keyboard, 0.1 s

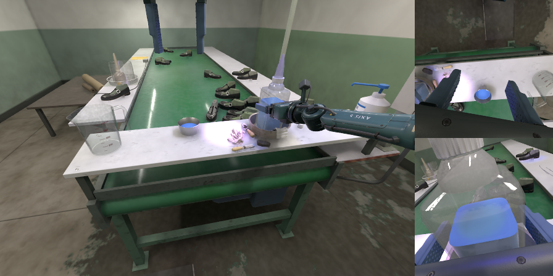R 245 270 634, -29 21 93, 96 0 30, 100. L -52 39 362, 0 100 0, -99 0 12, 68. Camera 376, 0 56 83, 100 0 0

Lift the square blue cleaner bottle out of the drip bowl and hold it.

R> x22
